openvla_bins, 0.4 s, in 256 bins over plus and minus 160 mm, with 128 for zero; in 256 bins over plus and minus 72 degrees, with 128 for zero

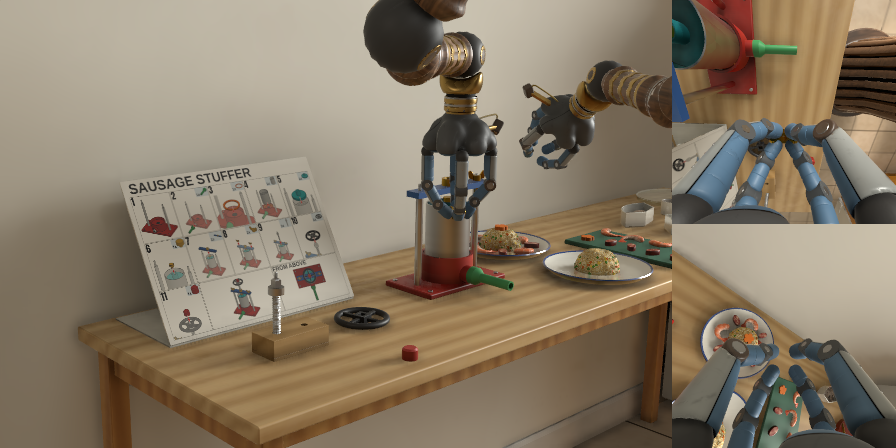R 453 -166 2146, -31 42 86, 90 -18 41, 28, tips 0 -24 179, 24 0 179, 0 24 179, -23 0 179. L 224 -26 1769, 0 97 24, 100 1 -4, 13, tips 0 15 178, 16 0 178, 0 -17 178, -16 0 178. Base. Camera 591, 0 -97 -24

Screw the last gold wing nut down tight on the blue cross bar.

128 128 128 128 128 128 36 128 128 128 128 128 128 128 128 128 128 128 128 122 79 175 128 81 116 1 128 128 128 128 128 128 128 128 128 128 128 128 128 128 128
